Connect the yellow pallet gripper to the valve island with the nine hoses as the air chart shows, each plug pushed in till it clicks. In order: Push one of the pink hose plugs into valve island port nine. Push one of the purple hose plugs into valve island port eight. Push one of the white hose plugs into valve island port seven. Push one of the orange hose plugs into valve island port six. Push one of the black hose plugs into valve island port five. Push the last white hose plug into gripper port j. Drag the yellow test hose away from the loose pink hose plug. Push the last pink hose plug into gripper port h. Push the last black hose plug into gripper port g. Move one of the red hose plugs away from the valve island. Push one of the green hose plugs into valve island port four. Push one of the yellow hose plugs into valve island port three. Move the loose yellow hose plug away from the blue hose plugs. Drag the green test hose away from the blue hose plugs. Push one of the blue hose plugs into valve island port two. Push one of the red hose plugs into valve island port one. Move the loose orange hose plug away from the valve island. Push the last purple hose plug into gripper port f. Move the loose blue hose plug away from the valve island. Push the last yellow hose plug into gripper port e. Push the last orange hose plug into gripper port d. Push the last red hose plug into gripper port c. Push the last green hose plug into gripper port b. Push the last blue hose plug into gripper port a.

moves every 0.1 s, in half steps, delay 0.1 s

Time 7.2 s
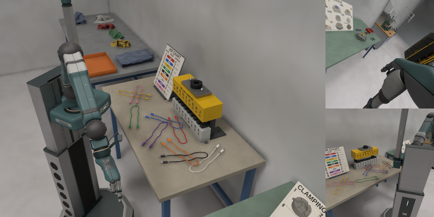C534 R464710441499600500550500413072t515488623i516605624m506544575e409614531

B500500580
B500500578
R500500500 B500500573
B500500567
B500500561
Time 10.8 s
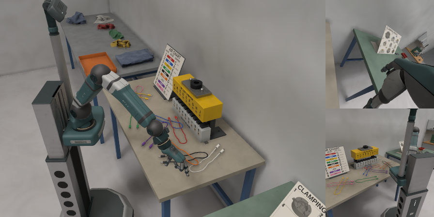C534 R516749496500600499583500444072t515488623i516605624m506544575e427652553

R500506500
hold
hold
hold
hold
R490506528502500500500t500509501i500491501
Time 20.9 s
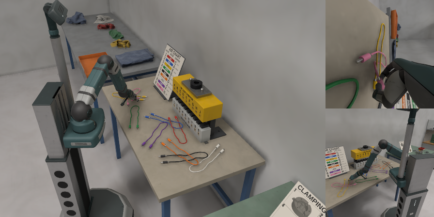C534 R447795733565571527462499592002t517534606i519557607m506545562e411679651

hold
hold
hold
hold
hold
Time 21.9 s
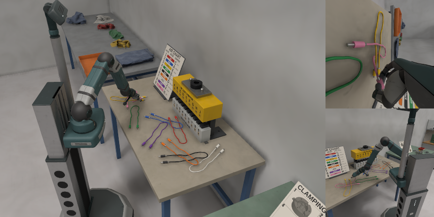C534 R458793719570569519464510593003t517534606i520558607m506546562e416673645

R583492398478506489500t502512493i501488493
R585490396478506489500t502515492i501486492
R589490393478506489500t503517491i502485491
R589490393476506492500t503518489i503483489
R589490393477506494500t504520488i502482488
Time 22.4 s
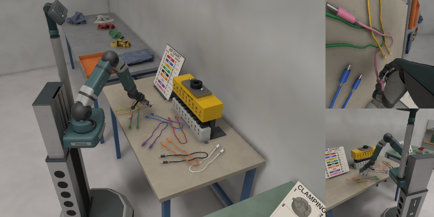C534 R480790692576565503470532590002t517534606i519557607m506545563e425667633

R589490393477508495500
R589492393477508497500
R591490393477506497500
R591490393477506497500
R588490391478506499500
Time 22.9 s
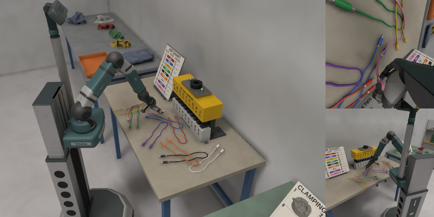C534 R502788664578561486476550583002t517534606i519557607m506545563e434664620

R588490391480506501500
R588490391480506503500
R588490389481504505500
R588490391481504505500
R588490391483502507500
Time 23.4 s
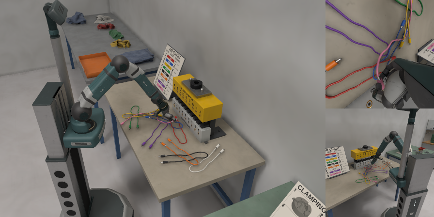C534 R524785636575559472478564574002t517534606i519557607m506545563e443665608

R586490391483502507500
R585494394485500506500
R578514417487500506500t503519489i503483489
R567538447491500505500
R547550476t503517490i503485490
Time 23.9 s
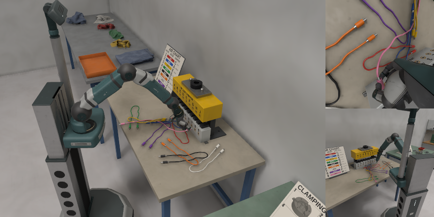C534 R544788614571560464473571566002t517534606i520557607m506545563e454675600

R530546497498498500500t503515492i502486492
R514528502t503517490i502484490
Ri503485491
Rt502513493i502489494m500501499
Rt502509496i501492496
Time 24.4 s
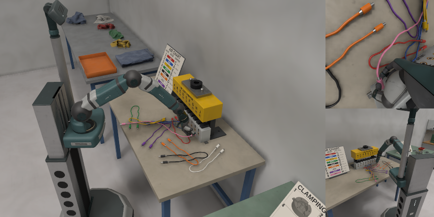C534 R548794613571560464473571565002t517534606i519557607m506545562e458681600

hold
R500500502
R501500504
hold
hold
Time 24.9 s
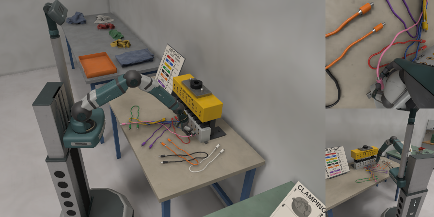C534 R549794614571560464473571565003t518534606i519558607m506546562e458681600

hold
R503502504497494505500
R505504505493490507500
R503504504495492507500
hold
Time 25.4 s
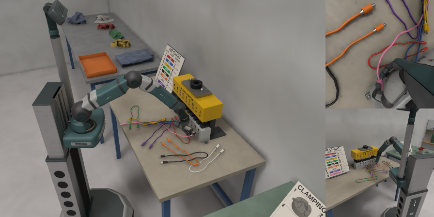C534 R549795615571562466467572561003t518534606i519558607m506546562e459683601

R500500498
hold
hold
hold
R504500501500498500500
R509500505
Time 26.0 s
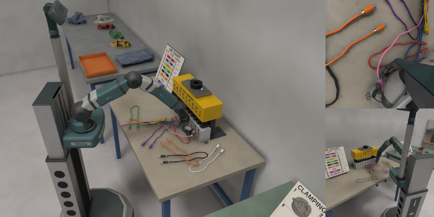C534 R549795614571562466467572561003t518534606i519558607m506546562e459683600

R511502506500498500500
R511500504
R509498505
R509498503
R509498503
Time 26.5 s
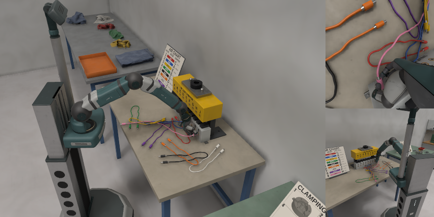C534 R552795616571562466466572560003t518534606i519558607m506546562e460685601

R508496501t501511494i501491495m500499501
R507498503t501513493i501489494
Rt502515492i502487493
Rt502517491i503485492
Rt502519489i503483490
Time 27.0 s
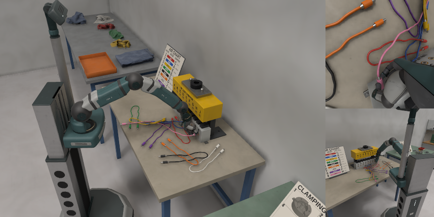C534 R553795616571562466466572560002t518534606i519558607m506545563e460686601

Rt502520487i503482488
Ri503482488
R507498503
R513498504
R517496507
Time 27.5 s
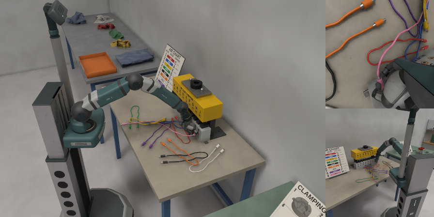C534 R553795616571562466466572560001t519535606i519557607m506545563e461687601

R522494509
R524494510
R524494510
R524494510
hold
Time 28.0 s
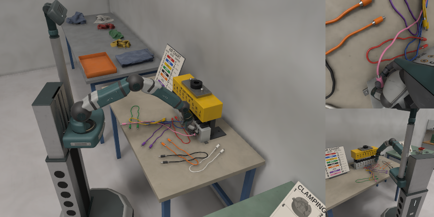C534 R555794617571562466465572560001t522536604i519558607m506545563e461689602

R511496504
R504496501
R500498500
R500498498
hold
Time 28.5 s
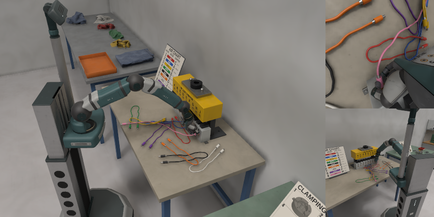C534 R555794617571562467466572560001t521535605i519558607m506545563e461688601

R500498500
R502498498
hold
Rt500515492i503485491
Rt500505498i501494498
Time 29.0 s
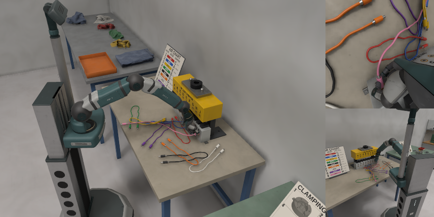C534 R555794617571562467466572560001t520536605i519558607m506545563e461688601

Rt500499500i500501500
Rt500496501i500503500
R502500500t501495501i500504499
Rt498492499i499509499m500499505
Rt498493502i499509500m500498507
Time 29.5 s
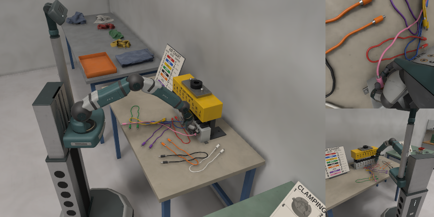C534 R555794617571562466466572560008t521531606i518562607m506545563e461688601

Rt497496500i499505500m500499509
R496498501t498499501i499500501
R486490504500498500500m500501504
R473478508i500499500
R458466503500498500500
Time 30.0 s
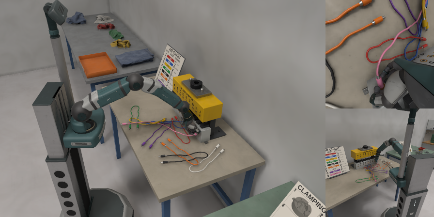C534 R553793617572562467466572560015t517525607i517568608m506543573e459684602

R449456496m500500501
R441452487
R438450481
R435448474
R435446470500502500500
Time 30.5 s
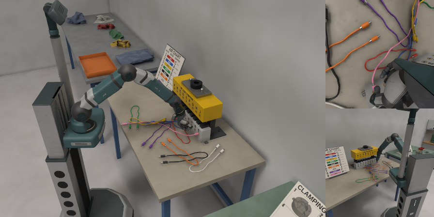C534 R539781615572561468465572560015t517526607i517568608m506544574e448666599

R443454472
R458466480500502502500
R480482489
R493494495
R499500496
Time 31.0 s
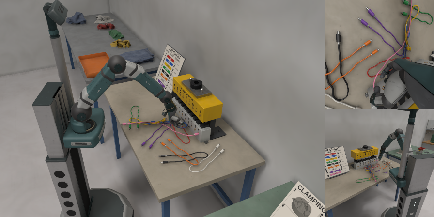C534 R528772610572561467466572560015t517526607i517568608m506544574e439658596

hold
hold
hold
R500496500
R500484500e500484500
R500466500e500466500
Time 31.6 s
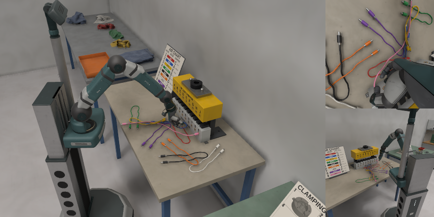C534 R528771610571562467466572560015t517526607i517568608m506544574e439656596

R500452500e500454500
R500446500e496452499
R500452500e498456498
R500458500e500458500
R500460500e502458500
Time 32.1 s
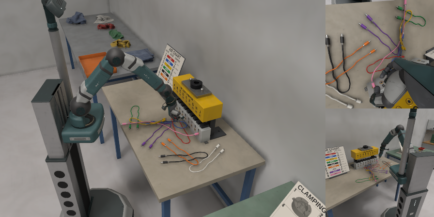C534 R528759610571561467466572560015t517526607i517568608m506544574e439644596

R500466500e504460501
R500480498e506474501
hold
hold
R500500500
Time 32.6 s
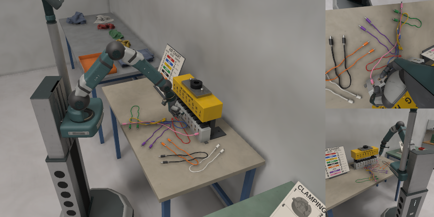C534 R528753610571562467466572560015t517526607i517568608m506544574e440639596

hold
Rt500499500i500501500
R494504499504510499500
R483512497510524500500
R470522492518540501500
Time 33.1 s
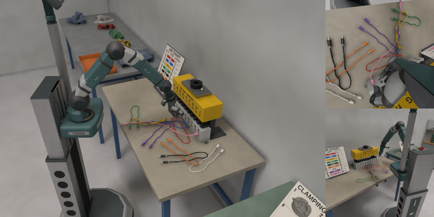C534 R527754609570562464469571564016t517525607i517569608m506544574e440639596

R460530490524556500500
R449536486531570501500
R443542483536580500500
R440546481541586502500
R440546481543586501500
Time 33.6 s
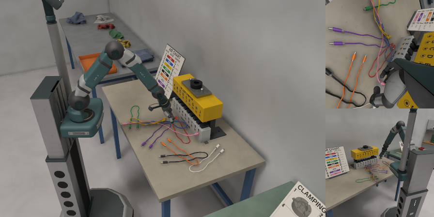C534 R513764605542575449515550585016t517525607i517569608m506544574e439638595

R442544479543586501500
R442544477543586501500
R442544477545586501500
R439544475545586501500
R439544473547584501500
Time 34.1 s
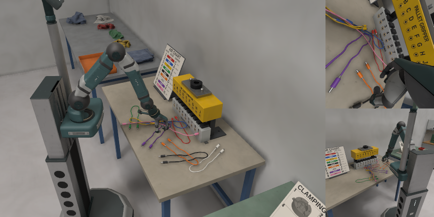C534 R496776600505594466577518561016t517525607i517569608m506544574e441639592

R439546471546584499500
R445542472544578499500
R450538475540570498500
R458530480532554497500
R470522487522538499500
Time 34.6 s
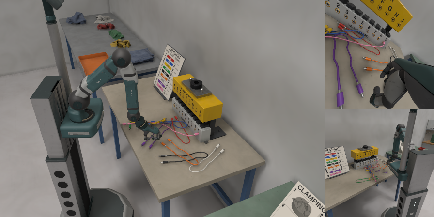C534 R480788595496600509600504496016t517525607i517569608m506544574e449647587

R482512491512522500500
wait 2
R500500500500500500500
hold
Rt500501500i500499500
R501510504504504497500
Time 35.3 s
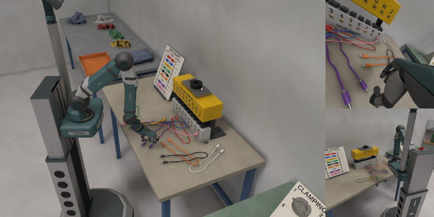C534 R478790594497599515599505487016t517525607i517569608m506544574e451649586

R500522512509510495500
R501538522517516491500
R503550530522520488500
R500554528523518490500
R499550522519514493500
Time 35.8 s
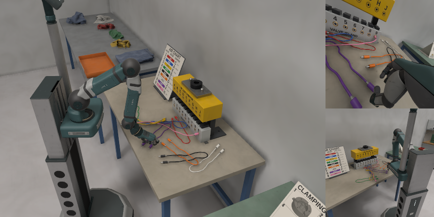C534 R479800600507595529596501474015t517526607i517568608m506544574e460663590

R500544514511508494500
R501536506506504497500
R500522502
hold
R498504500
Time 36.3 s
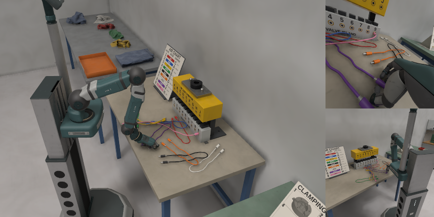C534 R479807602511593534595500470015t517526607i517568608m506544572e465673592

Rm500500502
Rt500502500i500498500
Rt500504500i500495500
Rt500504500
Rt500504500i500495500
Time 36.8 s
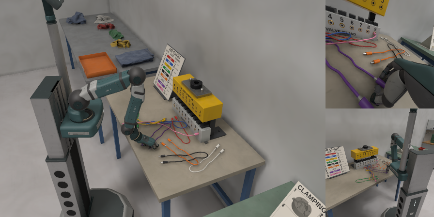C534 R479807602511593534595500470010t517529607i518564608m507544572e465673592

Ri500496500
hold
Rt500502500
Rt501501499i501497499
Rt501506496i502492496m500500499
Rt501510494i502489494m500500497
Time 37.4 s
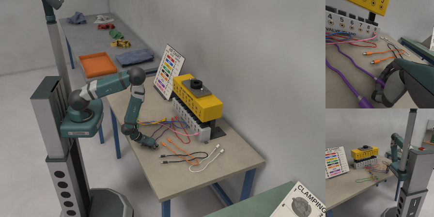C534 R479807602511593534595500470005t517532607i518560608m507544572e465673592

Rt501507496i501492496
R500502502492492501500t501506498i501494499m500500497
R500500500482480503500t500504499i500496500m500500497
R500500502472468504500t499502500i500498500m500500497
R502500502466456505500t499501499m500500497
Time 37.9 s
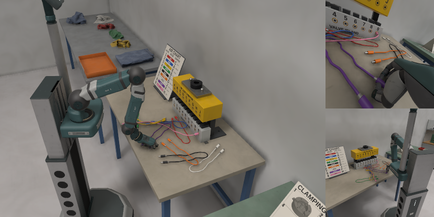C534 R479807602507596527598499479003t518533606i518558608m507544567e464671593

R502500502462450502500t499500499i500498499
R500500502462448500500t499500500i500498499m500500501
R500500502463448496500t499499500m500500502
R501500504464448491500t500499500i500499500m500500503
R501500504464448489500m500500503
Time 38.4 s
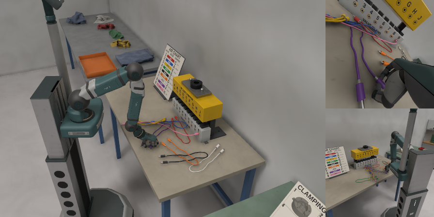C534 R479807601503600495597499525004t517532606i518559607m507544567e462667595

R501500504465448485500m500500503
R499502504465450481500t500501500
R498502502466452477500
R498502502465454473500
R498504502467456469500
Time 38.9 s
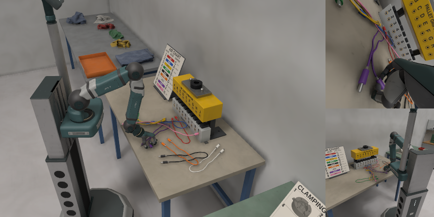C534 R480807601528591469575499566004t518532606i518559607m507544570e463671599

R498504500471464472500
R498504500476472477500
R498504500485484484500
R500504498495494493500t499499500m500500501
hold
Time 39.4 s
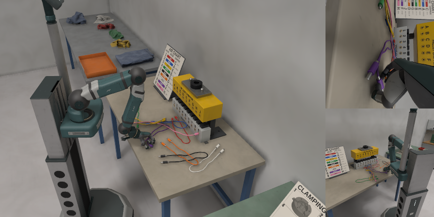C534 R481806601553576462556502583004t518533606i518559608m507544570e465679602

Rm500500502
Rt500502499i500497499m500500501
Rt501509497i501492497m500500499
Rt502516493i503486493m500500497
Rt503521488i504481488
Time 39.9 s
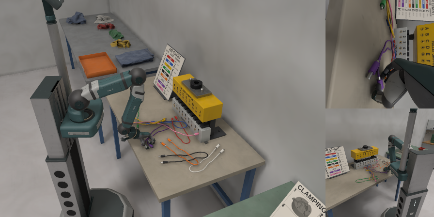C534 R481806601554575462556502583003t517533606i518558607m507544571e465679602

Rm500500497
R500486500i504481488m500500497
R500462500m500500497
R500444500500500500500t502517490i503483490m500500497
R498442498t502513493i503486492m500500497
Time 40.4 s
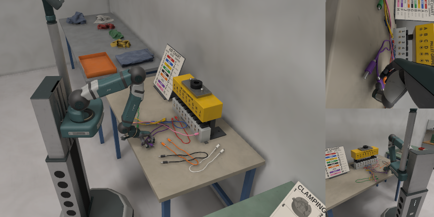C534 R481801601554576462556502583001t518535606i519558607m507544566e462671601

R500458498t501509496i502490495m500500497
Rt501508496i502491496m500501498
hold
R500500500
hold
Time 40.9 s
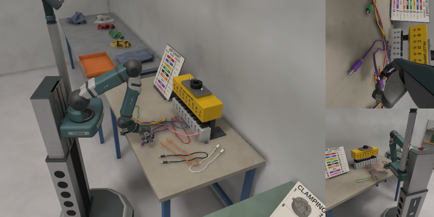C534 R481794601553576462556502583002t518534606i520558608m507545562e460665600

hold
R519496507492492501500
R541492518481484505500
R567486528471472509500t501510495i501489494
R588480535463464510500t502512494i502488493
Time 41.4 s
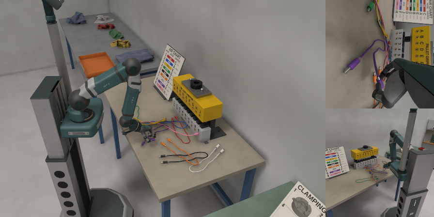C534 R487793603555573460549511587002t518534606i519558608m507545562e456660601

R605472540457458511500t502514492i502486491
R614466545453452513500t502516491i501484490
R619464548453448513500t503518489i497484489
R619468548456448515500t505520488i501481487
R614480545460448514500
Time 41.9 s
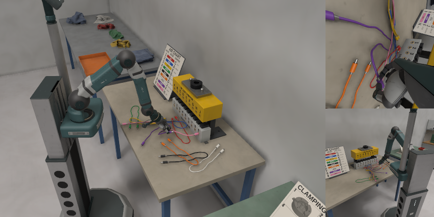C534 R516785614566562458508550586001t516535606i519557607m507545562e452654602

R610494542464450514500
R590520535473462510500i504481487
R569542530485476506500
R546552521492488503500
R526548514
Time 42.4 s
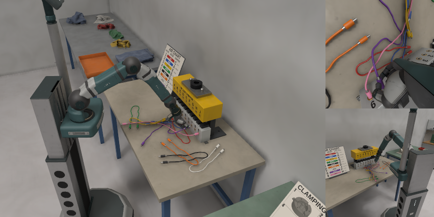C534 R541789623573559467475569568001t518535606i519557607m507545562e460669606

R511530506
hold
Rt503516491i504484490
Rt502512494i502488493m500501499
R500500500t502508496i502491495
